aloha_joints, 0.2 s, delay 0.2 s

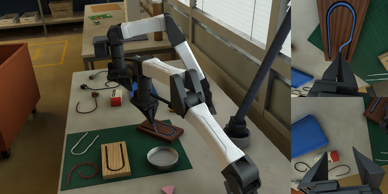R joints 0 26 72 83 88 2, 398 -294 121, -3 4 -100, 3 100 4, 75. L joints 57 61 31 82 91 12, 314 -109 40, 8 -9 -99, 71 71 -1, 2. Camera 305 888 678, 3 -89 -46, -100 0 -6
[1.001, 1.056, 0.544, 1.429, 1.589, 0.217, 0.02, -0.003, 0.461, 1.263, 1.448, 1.534, 0.027, 1.00]

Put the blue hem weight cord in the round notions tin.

[1.001, 0.820, 0.606, 1.393, 1.582, 0.231, 0.00, -0.003, 0.461, 1.263, 1.448, 1.534, 0.027, 1.00]
